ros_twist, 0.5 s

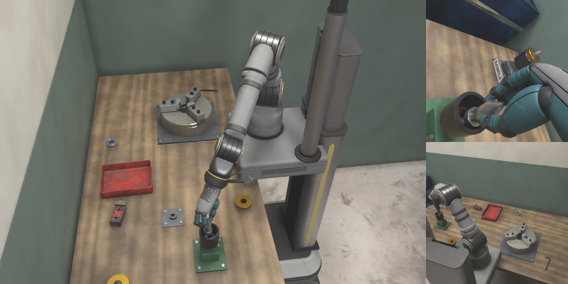R 312 440 154, 0 0 -100, 72 69 0, 12, tips 12 26 104, 20 51 106, 5 50 105. Base. Camera 381 1134 1085, -9 -73 -67, -99 12 0

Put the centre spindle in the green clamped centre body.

twist: {linear: {x: -0.001, y: -0.001, z: -0.006}, angular: {x: 0.00, y: 0.00, z: 0.00}}
gripper: {position: 0.000}
thumb: {thumb_x: 0.000, thumb_y: 0.000, thumb_z: 0.000}
index: {index_x: 0.000, index_y: 0.000, index_z: 0.000}
middle: {middle_x: 0.000, middle_y: 0.000, middle_z: 0.000}
cmd_vel: {linear: {x: 0.000, y: 0.000}, angular: {z: 0.000}}
